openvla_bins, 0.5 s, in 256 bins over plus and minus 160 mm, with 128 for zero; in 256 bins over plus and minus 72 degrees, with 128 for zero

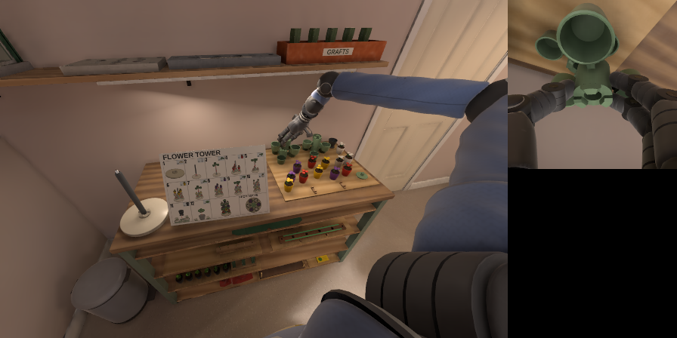R 184 -158 958, -27 43 86, -83 35 -44, 39, tips 0 -32 176, 15 30 178, -15 30 178. Base. Head -25 39. Camera 647, 0 -77 -64

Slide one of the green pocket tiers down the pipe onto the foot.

127 162 40 122 126 125 41 128 128 128 128 128 128 128 128 128 128 128 128 128 128
